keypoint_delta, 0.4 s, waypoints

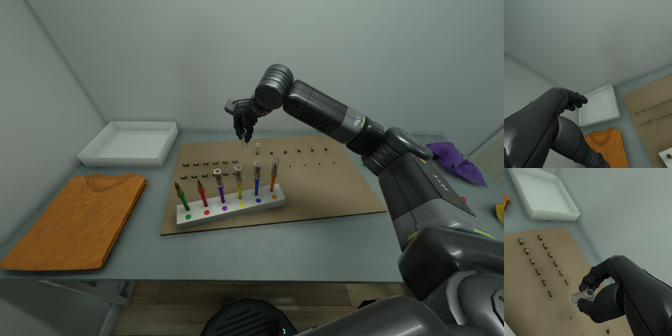R -19 361 486, 0 100 1, -56 -1 83, 10, tips 16 33 124, 24 57 125, 6 60 125, -10 41 56, -22 41 51. L -296 6 359, 0 100 0, 29 0 -96, 96, tips 15 12 123, 21 -106 124, 4 -106 125, -13 -107 122, -28 -104 102. Base. Head -17 44. Camera 1377, 1 72 69, 100 -1 0

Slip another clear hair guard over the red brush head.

R438463423496500509503500489t500511497i499496499m500494498r500501499l500500500 L500500500 B500500500
